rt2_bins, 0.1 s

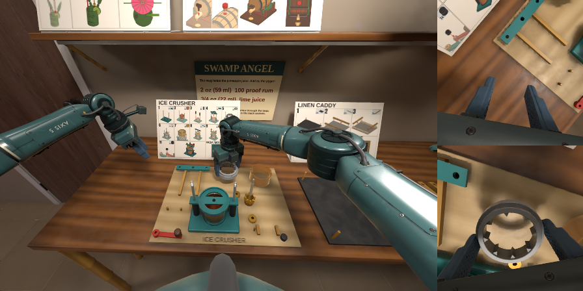R 580 -27 77, 0 1 -100, 49 -87 -1, 89. L 562 287 184, 15 -30 -94, -89 -45 0, 44. Base. Camera 116 2 554, 80 2 -61, 2 -100 0

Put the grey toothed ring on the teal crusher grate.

0 119 131 141 128 128 132 72 128 128 128 128 128 128 153 128 128 128
